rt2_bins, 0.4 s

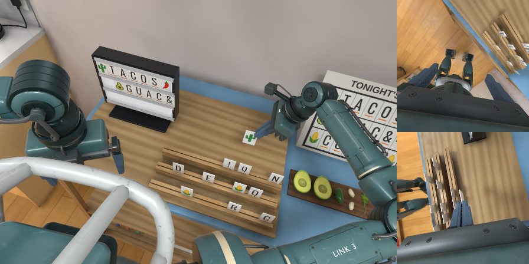R 413 -447 227, 22 38 -90, 86 -52 -1, 1. L 289 -7 379, 0 0 -100, 0 -100 0, 110. Base. Camera 15 -125 832, 57 -19 -80, -24 -97 7

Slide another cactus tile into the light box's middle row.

0 164 147 122 130 130 127 254 128 128 128 128 128 128 0 128 128 128
